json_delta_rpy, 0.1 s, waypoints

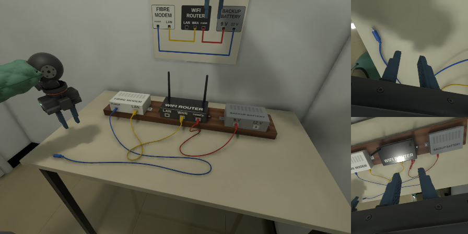R 831 145 443, 0 0 -100, 12 -99 0, 32. L 488 573 110, 1 0 -100, 95 -32 1, 32. Camera 142 36 502, 76 27 -59, 34 -94 0

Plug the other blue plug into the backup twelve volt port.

{"right": {"position": {"x": 0.1, "y": -0.4, "z": 0.0}, "rotation": {"roll": -0.1, "pitch": 0.0, "yaw": -0.1}}, "left": {"position": {"x": -66.5, "y": 18.0, "z": -14.9}, "rotation": {"roll": -0.1, "pitch": 0.2, "yaw": 25.3}}}
